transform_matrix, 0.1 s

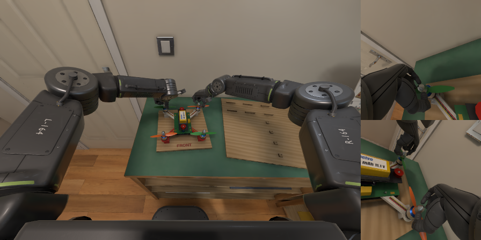R 642 -103 91, 0 0 -100, 71 71 0, 12, tips 14 22 91, 14 57 92, 6 37 62, -9 33 55, -18 33 50. L 631 92 91, 0 0 -100, -83 -56 0, 12, tips 15 -22 91, 15 -57 92, 6 -36 62, -8 -34 55, -18 -33 50. Base. Head 0 50. Camera 132 0 566, 64 0 -77, 0 -100 0
right matrix: -0.706 0.708 -0.003 0.642 0.708 0.706 0.001 -0.103 0.003 -0.001 -1.000 0.091; gripper: 0.012; thumb: 0.014 0.022 0.091; index: 0.014 0.057 0.092; middle: 0.006 0.037 0.062; ring: -0.009 0.033 0.055; little: -0.018 0.033 0.050
left matrix: 0.564 -0.826 -0.001 0.631 -0.826 -0.564 -0.004 0.092 0.002 0.003 -1.000 0.091; gripper: 0.012; thumb: 0.015 -0.022 0.091; index: 0.015 -0.057 0.092; middle: 0.006 -0.036 0.062; ring: -0.008 -0.034 0.055; little: -0.018 -0.033 0.050
base: 0.000 0.000 0.000
head: 0.002 0.871

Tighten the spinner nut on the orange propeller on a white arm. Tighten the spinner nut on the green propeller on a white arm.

right matrix: -0.706 0.708 -0.004 0.643 0.708 0.706 0.003 -0.103 0.005 -0.001 -1.000 0.091; thumb: 0.014 0.021 0.091; index: 0.015 0.058 0.092
left matrix: 0.562 -0.827 -0.002 0.632 -0.827 -0.562 -0.001 0.091 0.000 0.002 -1.000 0.091; index: 0.014 -0.056 0.092
